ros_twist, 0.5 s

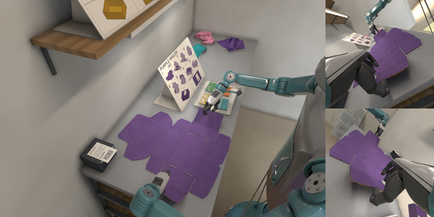R 496 -242 832, 7 18 -98, 35 91 20, 29, tips 16 16 107, 16 77 107, 6 44 75. L 499 255 832, 4 -19 -98, -18 96 -20, 29, tips 17 -16 107, 16 -77 107, 6 -44 74. Base. Camera 279 606 1667, 38 -62 -68, -86 -50 -2

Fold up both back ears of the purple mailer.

right_twist: {linear: {x: -0.010, y: 0.081, z: 0.051}, angular: {x: 0.11, y: -0.03, z: 0.34}}
right_gripper: {position: 0.026}
right_thumb: {thumb_x: -0.001, thumb_y: -0.002, thumb_z: 0.001}
right_index: {index_x: 0.000, index_y: 0.000, index_z: 0.000}
right_middle: {middle_x: 0.000, middle_y: 0.000, middle_z: 0.000}
left_twist: {linear: {x: -0.001, y: -0.080, z: 0.052}, angular: {x: -0.12, y: -0.03, z: 0.01}}
left_gripper: {position: 0.025}
left_thumb: {thumb_x: -0.002, thumb_y: 0.000, thumb_z: 0.001}
left_index: {index_x: 0.000, index_y: 0.000, index_z: 0.000}
left_middle: {middle_x: 0.000, middle_y: 0.000, middle_z: 0.000}
cmd_vel: {linear: {x: 0.000, y: 0.000}, angular: {z: 0.000}}
